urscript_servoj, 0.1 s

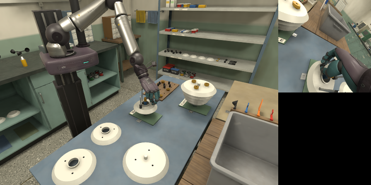R joints -74 64 -38 103 38 -2 23, 485 308 101, 5 -2 -100, 100 1 5, 11, tips 15 35 124, 24 60 125, 7 61 125, -10 43 56, -22 42 51. Torso joints 831. Base. Camera 1017 -152 577, -70 49 -51, 59 81 -3
servoj([-1.2932, 1.1174, -0.6560, 1.7916, 0.6577, -0.0428, 0.4033])
rq_move(226)
set_thumb([0.015, 0.035, 0.124])
set_index([0.024, 0.060, 0.125])
set_middle([0.007, 0.061, 0.125])
set_ring([-0.010, 0.043, 0.056])
set_little([-0.022, 0.042, 0.051])
set_torso([0.831])
set_base([0.000, 0.000, 0.0000])

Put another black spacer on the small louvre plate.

servoj([-1.2947, 1.1103, -0.6602, 1.7945, 0.6558, -0.0386, 0.4013])
rq_move(213)
set_thumb([0.015, 0.031, 0.124])
set_index([0.024, 0.063, 0.125])
set_middle([0.007, 0.063, 0.125])
set_ring([-0.010, 0.043, 0.059])
set_little([-0.021, 0.041, 0.051])
